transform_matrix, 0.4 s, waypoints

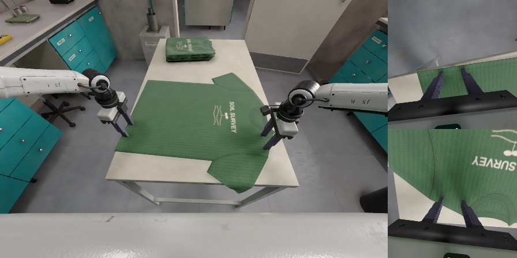R 450 -312 817, 0 0 -100, 99 -10 0, 56. L 516 305 814, 0 0 -100, 99 -11 0, 56. Base. Head 0 55. Camera 141 -1 1343, 58 0 -82, 0 -100 0
right matrix: 0.105 0.995 -0.002 0.450 0.995 -0.105 0.000 -0.312 -0.001 -0.002 -1.000 0.817; gripper: 0.056
left matrix: 0.106 0.994 0.004 0.516 0.994 -0.106 0.003 0.305 0.004 0.004 -1.000 0.814; gripper: 0.056
base: 0.000 0.000 0.000
head: -0.001 0.958

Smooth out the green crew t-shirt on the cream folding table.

right matrix: 0.105 0.994 -0.002 0.450 0.994 -0.105 0.000 -0.312 -0.001 -0.002 -1.000 0.813
left matrix: 0.105 0.994 0.004 0.515 0.994 -0.105 0.001 0.305 0.001 0.004 -1.000 0.813
